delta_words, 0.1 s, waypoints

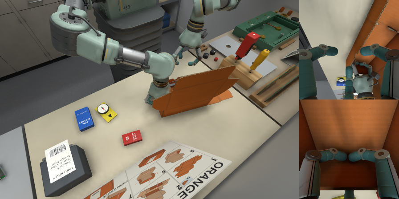R 44 569 354, 0 100 0, -23 0 -97, 10, tips 0 -14 130, 10 2 128, -12 8 130. L 156 455 509, -13 98 -15, 91 5 -42, 54, tips 0 34 136, 30 -18 136, -30 -17 136. Base. Camera 578, 1 84 55, 100 -1 0

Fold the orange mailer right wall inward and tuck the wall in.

R left 14 down 1 near 4 ccw 5 close 10t500507495i491498494m513492491 L left 10 up 4 away 29 tipaway 2 cw 9 tipright 2 open 3t500501501i502500502m499499502 B500499500
